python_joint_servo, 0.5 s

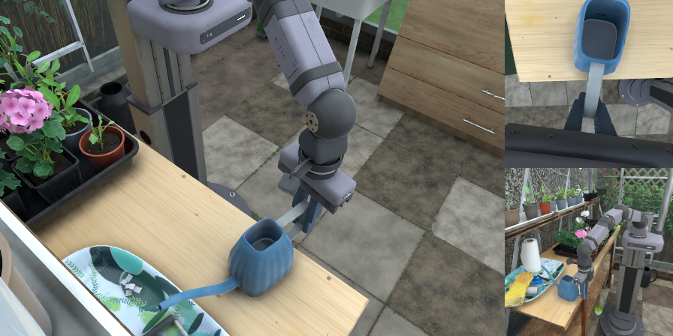R joints 23 64 58 0 58 78, 574 -218 52, 0 -1 -100, -98 18 0, 18. Torso joints 888. Camera 725 -595 661, -39 52 -76, 78 62 3
arm.servo_j([0.398, 1.109, 1.013, -0.008, 1.020, 1.353])
arm.gripper.move(0.018)
torso.move(0.888)

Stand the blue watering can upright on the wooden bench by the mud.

arm.servo_j([0.399, 1.108, 1.015, -0.006, 1.018, 1.350])
arm.gripper.move(0.059)
